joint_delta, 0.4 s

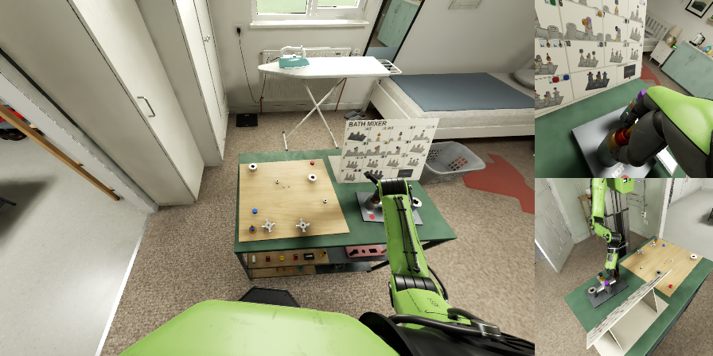R joints 16 27 85 -75 58, 552 -417 85, 10 7 -99, 54 -84 0, 14, tips 14 27 125, 15 67 126, 7 45 77, -10 40 69. Torso joints 786. Base. Camera 124 7 734, 60 5 -80, 9 -100 0

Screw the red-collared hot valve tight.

R500499499498501506t490498500i510503500m500500500r500500499 B500500500
